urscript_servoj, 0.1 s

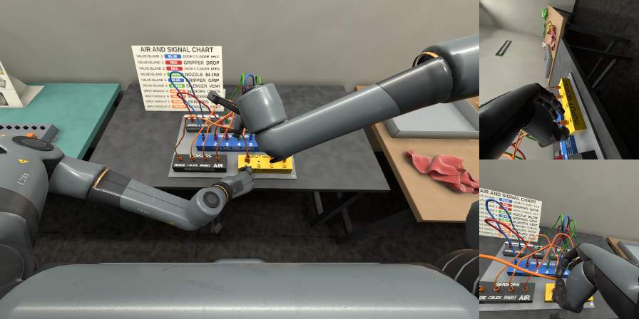R joints 100 56 -106 135 46 -67 145, 489 4 297, 5 35 -93, 92 -39 -10, 0, tips 17 37 107, 24 51 109, 6 45 63, -14 42 56. L joints 57 50 -112 121 -31 -55 57, 418 3 122, 68 12 -73, -26 96 -8, 24, tips 17 -26 124, 25 -67 125, 6 -67 124, -14 -68 121. Torso joints 774. Base. Head 0 57. Camera 120 0 715, 54 0 -84, 0 -100 0
servoj([1.7387, 0.9815, -1.8526, 2.3537, 0.8107, -1.1728, 2.5248]) # right
rq_move(255) # right
set_thumb([0.017, 0.037, 0.107]) # right
set_index([0.024, 0.051, 0.109]) # right
set_middle([0.006, 0.045, 0.063]) # right
set_ring([-0.014, 0.042, 0.056]) # right
servoj([0.9912, 0.8720, -1.9560, 2.1032, -0.5425, -0.9674, 0.9888]) # left
rq_move(190) # left
set_thumb([0.017, -0.026, 0.124]) # left
set_index([0.025, -0.067, 0.125]) # left
set_middle([0.006, -0.067, 0.124]) # left
set_ring([-0.014, -0.068, 0.121]) # left
set_torso([0.774])
set_base([0.000, 0.000, 0.0000])
set_head([-0.0006, 0.9994])

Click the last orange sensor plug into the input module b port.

servoj([1.6763, 0.9957, -1.9063, 2.3477, 0.7100, -1.1395, 2.5385]) # right
set_thumb([0.018, 0.043, 0.105]) # right
set_index([0.023, 0.045, 0.105]) # right
set_ring([-0.013, 0.042, 0.056]) # right
servoj([1.0037, 0.7313, -1.9343, 2.0587, -0.4376, -1.0284, 0.9230]) # left
rq_move(191) # left
set_index([0.026, -0.066, 0.125]) # left
set_middle([0.006, -0.068, 0.124]) # left
set_ring([-0.015, -0.068, 0.121]) # left
set_base([0.000, 0.000, -0.0003])
